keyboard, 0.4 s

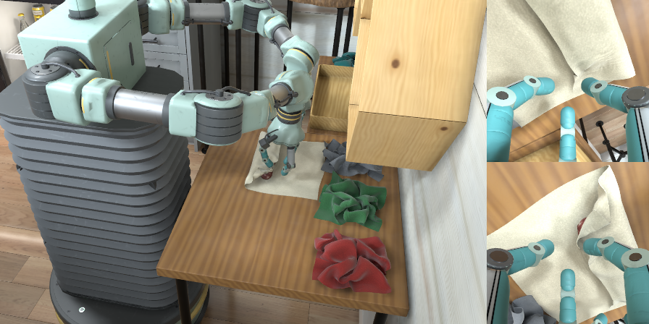R 101 794 1005, -8 100 2, -31 -4 95, 37, tips 0 -26 147, 24 14 147, -22 13 147. L 134 795 1160, -8 100 1, -98 -8 20, 35, tips 0 26 147, 22 -13 146, -22 -13 147. Base. Camera 846, 0 62 79, 100 0 0

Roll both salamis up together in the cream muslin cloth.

R> d2 r1 s1 q1 x1 L> d2 r2 q1 z2 index 1 -1 0 middle -1 0 0
